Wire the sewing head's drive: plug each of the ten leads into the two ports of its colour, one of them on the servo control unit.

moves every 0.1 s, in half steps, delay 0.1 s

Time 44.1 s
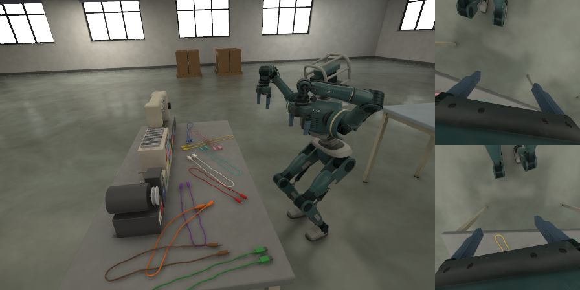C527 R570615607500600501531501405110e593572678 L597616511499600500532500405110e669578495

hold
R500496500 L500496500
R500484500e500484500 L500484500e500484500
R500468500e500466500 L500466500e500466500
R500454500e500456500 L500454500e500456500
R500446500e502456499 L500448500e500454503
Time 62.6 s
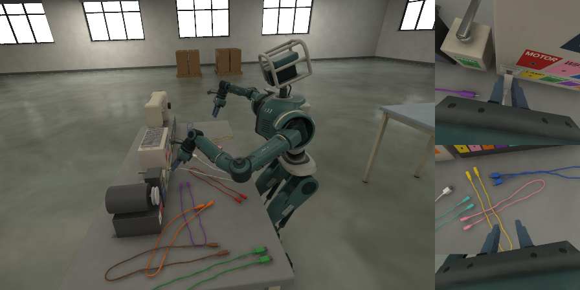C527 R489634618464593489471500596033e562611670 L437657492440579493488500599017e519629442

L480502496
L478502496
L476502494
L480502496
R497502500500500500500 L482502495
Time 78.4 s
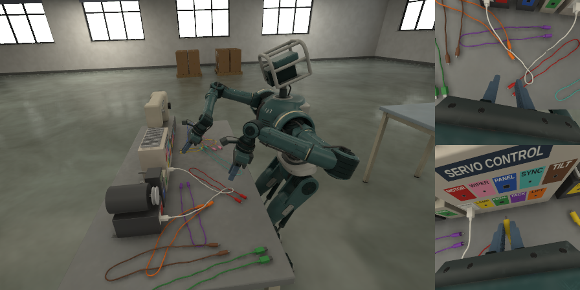C527 R449651517439579490484500599012e495584597 L510632435463593502506500600033e596601403

R483528441
R474522470498502501500
R477514489
R488506495
hold
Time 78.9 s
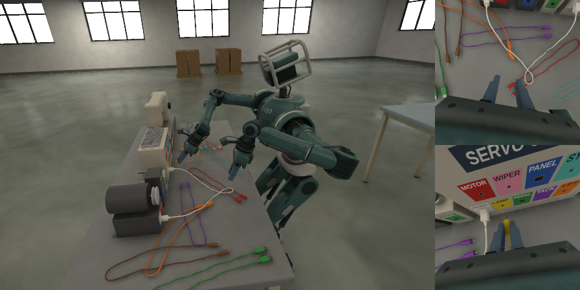C527 R444657505439579492488500599012e495591579 L510633435463593502506500600033e596601403

R498500501
hold
hold
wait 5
R495504497502500499500
R488508495
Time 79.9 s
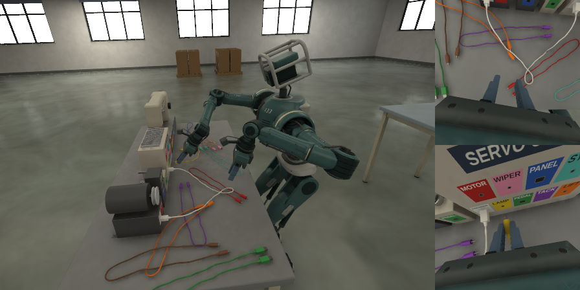C527 R443657505439579492488500599012e495591579 L510633435463593502506500600033e596601403

R476510494502500499500
R466508495
R473504494
R485502495
R489500499
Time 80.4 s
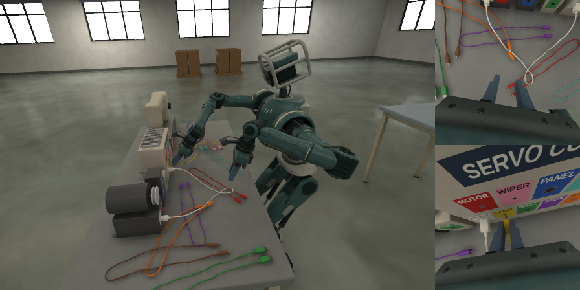C527 R437659504439579493488499599012e495594576 L510633435463593502506500600033e596601403

R487500501
R486500499
R480500499
R477500499
R475500498
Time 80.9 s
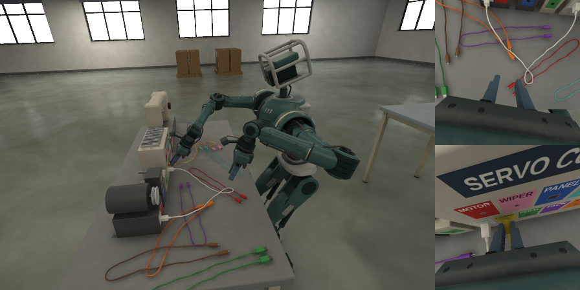C527 R434659503440580493488499599012e495596574 L510632436462593502506500600033e596601403

R480500499500500503500
R482500500
R491500502
R501500502
R504500502
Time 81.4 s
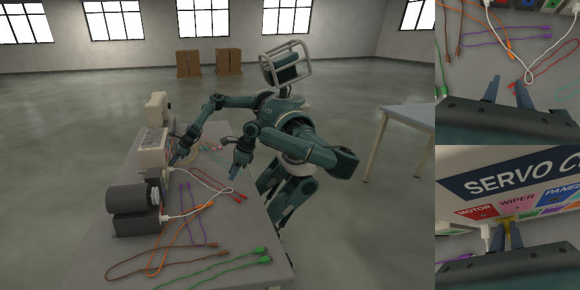C527 R434659503440580493488499599012e495596574 L510633435463593502506500600033e596601403

hold
hold
R501500502500500500517
hold
hold
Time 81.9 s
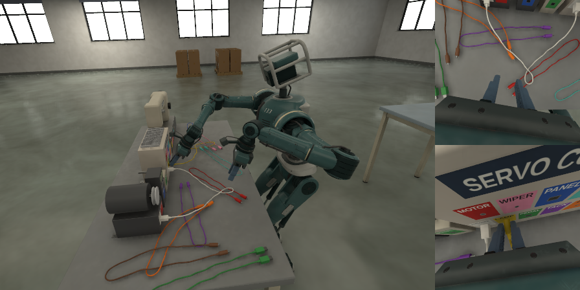C527 R434659504439579493487499599019e495596575 L510633435463593502506500600033e596601403

hold
R503498500
R506492500
R512484505500502500500
R533470519500506500500
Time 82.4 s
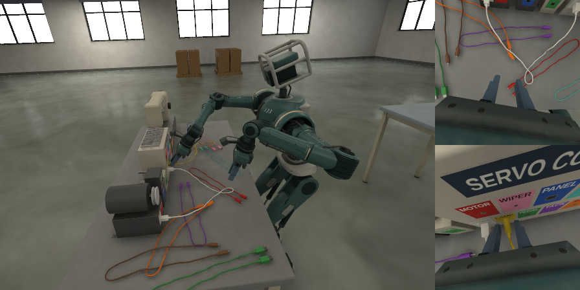C527 R436657504439579493488499599029e495594576 L510633435463593502506500600033e596601403

R551460537500514500500
R564468561500526500500
R567484579502538499500e504460541
R564494588502548499500e505468533
R564498588500552500500e505474527
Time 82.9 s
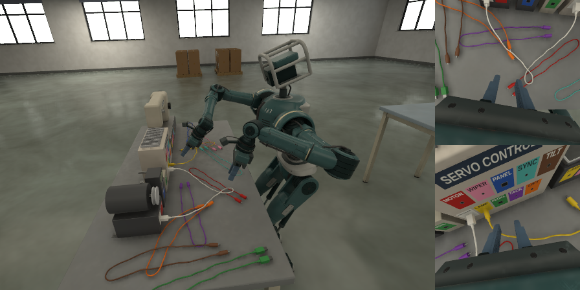C527 R450651519439579507511499599029e495585585 L510633435463593502506500600033e596601403

R563502586500554500500
R561504587502554499500
R560504586502554499500
R563506586502554499500
R565512586502552499500
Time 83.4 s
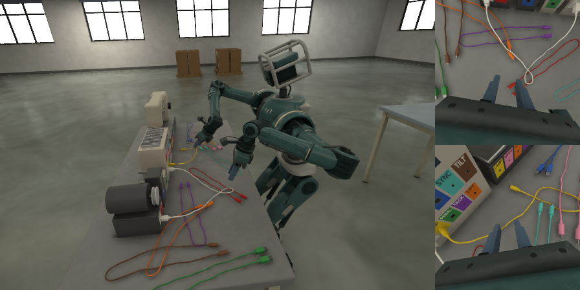C527 R467651542449579535557500582029e496581593 L510633435463593502506500600033e596600403

R563518586502548499500
R553530578502540499500
R543540566500530500500e499514533
R524542545500516500500
R510538526502508499500
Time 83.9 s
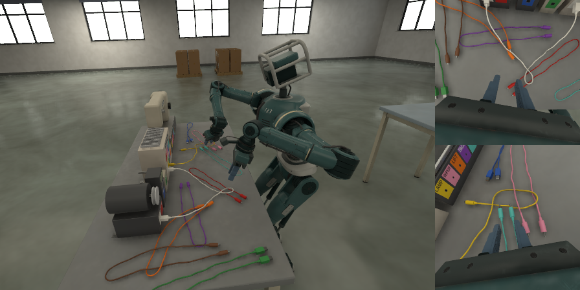C527 R481658563465579551582500557029e496583603 L510633435463593502506500600033e596601403

R502526511
R500512503
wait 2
R500500500
hold
R498500501
R495502510
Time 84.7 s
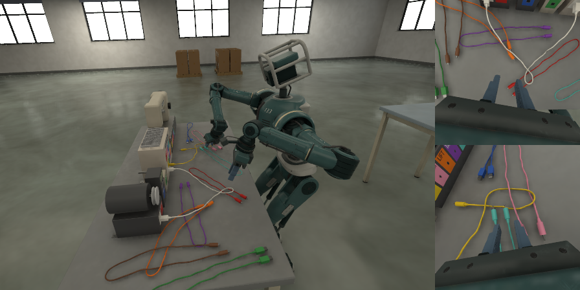C527 R482663565466578552583499555029e495586604 L510633435463593502506500600033e596601403

R487506519
R480514528
R476522537
R481530530500498500500
R489532518
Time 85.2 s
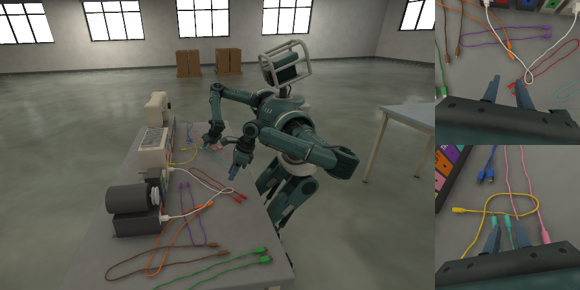C527 R477667572466579552583499555029e496589610 L510633435463593502506500600033e596601403

R494524508
R498514501498500501471
R500506500
hold
hold
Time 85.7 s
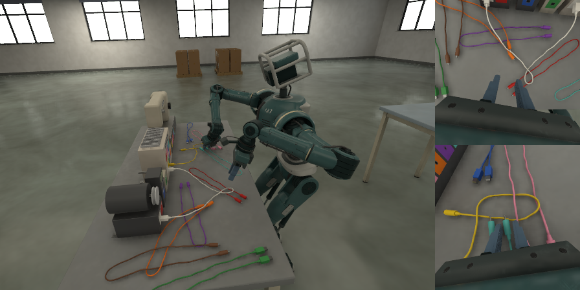C527 R476671574466578552583500556019e496590611 L510632435462593502506500600033e596600403

hold
hold
hold
R499496498
R496484501
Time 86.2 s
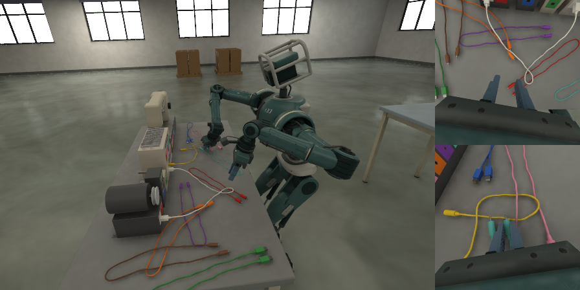C527 R476670574466578552583499556012e496590611 L510633435463593502506500600033e596601403

R489456512500494500500
R480432526500484500500
R465430545500472500500e540450569
R451440559500462500500
R445456567500456500500
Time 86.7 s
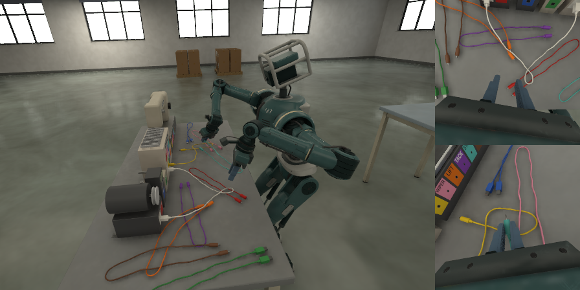C527 R472658579460579547576500566012e501582621 L510633435463593502506500600033e596601403

R443472571501450502500
R442484570501448502500e571530605
R443492569500448500500e574554600
R443500571500448500500e577562587
R444508573501448502500e572550567
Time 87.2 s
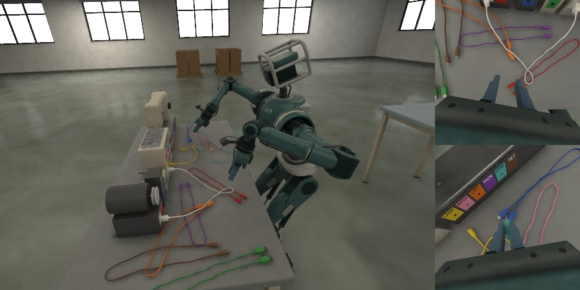C527 R456651598444579523538500592012e520586649 L510633435463593502506500600033e596600403

R443518571501450502500
R442526567501456502500e538538528
R443534556501464502500
R444536542503472500500
R450528522502482499500
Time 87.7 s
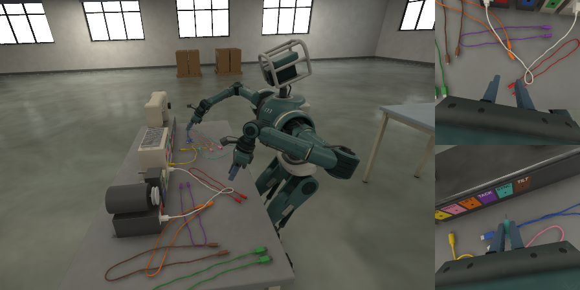C527 R440657616439579498497500600012e533597661 L510633436463593502506500600033e596600403

R461520507500492500500
R476510500
R490504498
hold
R500502500
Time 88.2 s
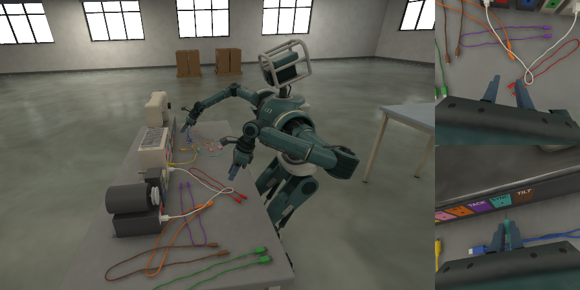C527 R431662619439579493488500599012e528598658 L510633435463593502506500600033e596600403

hold
R500500500
hold
hold
R493498498
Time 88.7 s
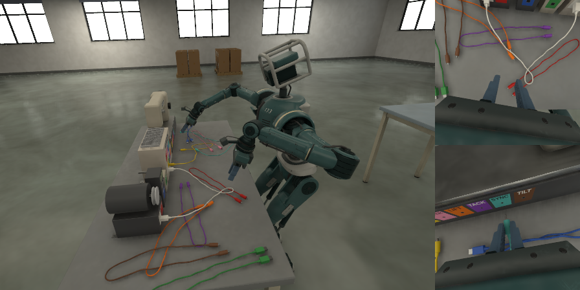C527 R431662619439579493488500599012e528598658 L510633435463593502506500600033e596600403

R486498496500498500500
R476498494
R468498494500498500500
R472498495
R485500498
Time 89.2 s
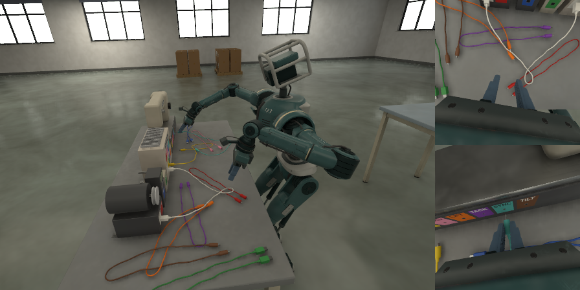C527 R426661618439579492487500599012e524597655 L510633435463593502506500600033e596600403

R490500498
R489500499
R486500499
R485500498
R483500496
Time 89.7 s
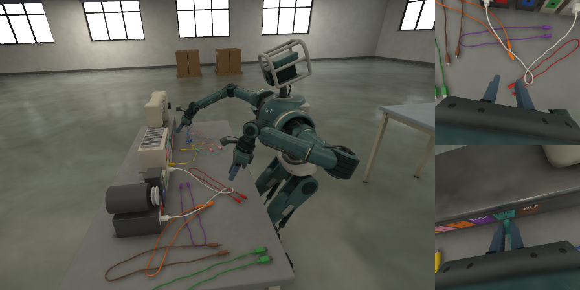C527 R422661617439579492487499599012e521597652 L510633435463593502506500600033e596600403

R482500497
R478500496
R478500496e485494486
R480500496
R482500497
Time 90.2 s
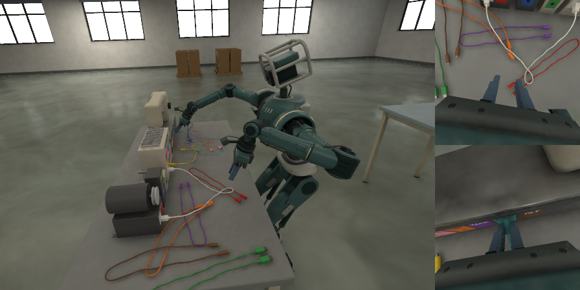C527 R420661617441580493487499599012e519597651 L510632436462593502506500600033e596600403

R493500498
R502500499
R504500499
hold
hold
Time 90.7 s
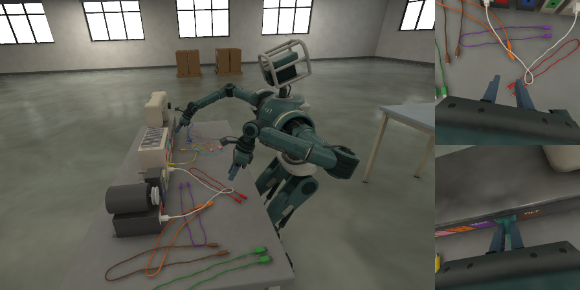C527 R420661617439579493487499599012e520597652 L510633435463593502506500600033e596600403

R503500497500500500517
hold
hold
hold
R500498500
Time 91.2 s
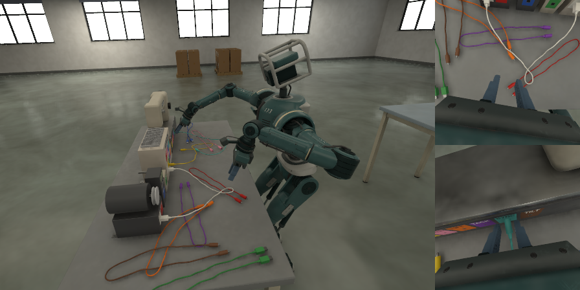C527 R421661617439579493487499599029e520597652 L510633435463593502506500600033e596600403

R506492500
R514484501500498500500
R535468491500488500500
R555454478500474500500
R569462460500456500500
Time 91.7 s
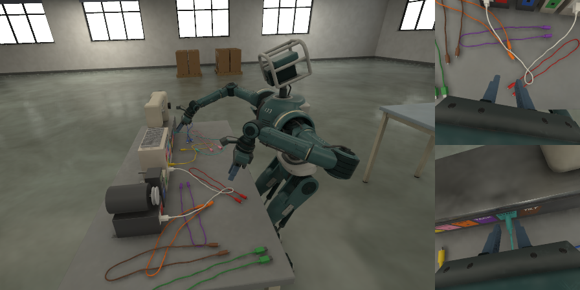C527 R425657616439579490484499599029e523596654 L510633435463593502506500600033e596600403

R573476447500442500500
R570488441500432500500
R569494442499428498500
R566498445499426498500
R564500446500424500500
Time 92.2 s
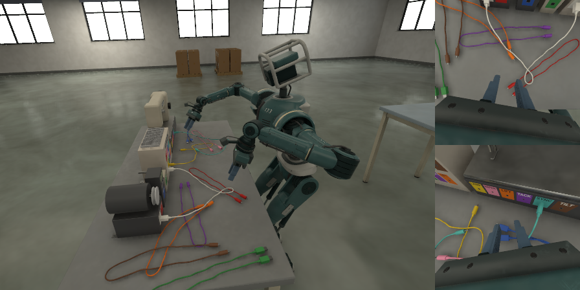C527 R444651603453579460435499576029e535598662 L510633435463593502506500600033e596600403

R563502447500424500500e490502495
R563504447499426498500e479498489
R563504447500426500500e474498486
R566506447500426500500e467500481
R569512448502430499500e465498478
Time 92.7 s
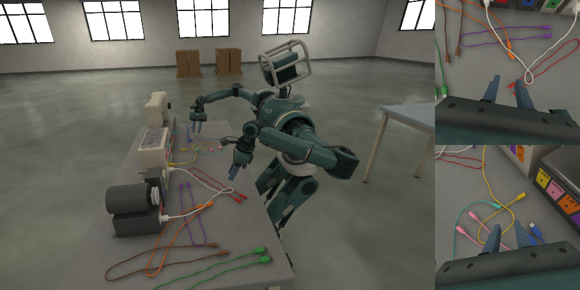C527 R461651588490579439401500515029e531599660 L510633435463593502506500600033e596600403

R569518448500434500500
R563528450500444500500
R551536458500458500500
R535540470500474500500
R520538480500488500500
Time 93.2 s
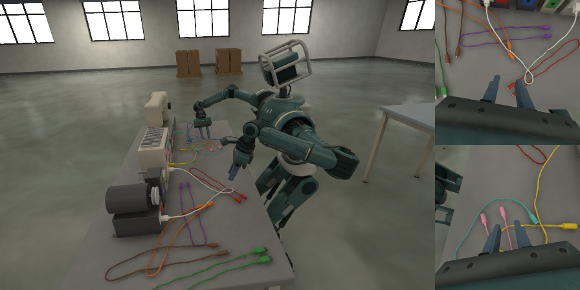C527 R479657575524579444408500460029e522600654 L510633435463593502506500600033e596601403

R509526489
R505512496
hold
hold
R498500501
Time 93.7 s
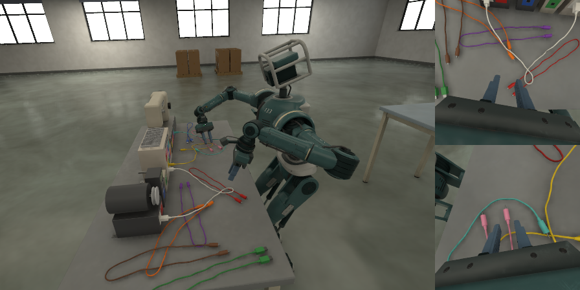C527 R482663572527579445410500455029e520602653 L510633435463593502506500600033e596601403

hold
R500500497
R505502490
R510506481
R515514471
R518522466
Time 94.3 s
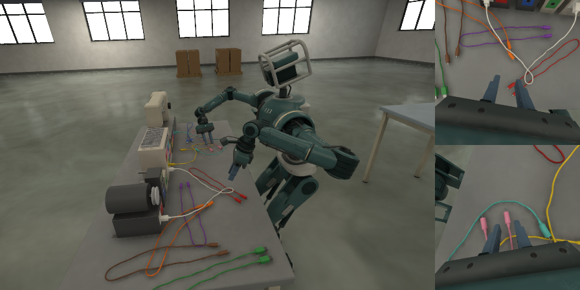C527 R483664569527579445410500456029e520602652 L510633435463593502506500600033e596601403

R515530471
R508532482
R505524493e492500491
R502514499500500500471e495500497
Re499502498 Le500500500
